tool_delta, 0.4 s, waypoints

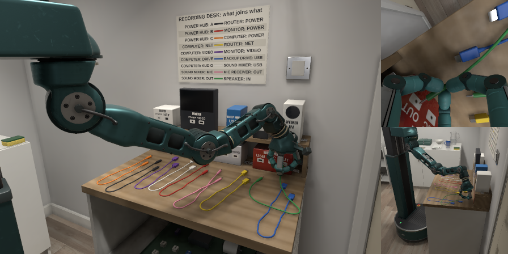R 323 400 826, 6 99 10, -100 6 -2, 6, tips 0 -11 136, 10 6 135, -10 6 137. Base. Camera 430, -1 26 97, 100 2 0

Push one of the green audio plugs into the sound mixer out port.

R503502505495508499494t500504497i496498497m507496495 B500500500
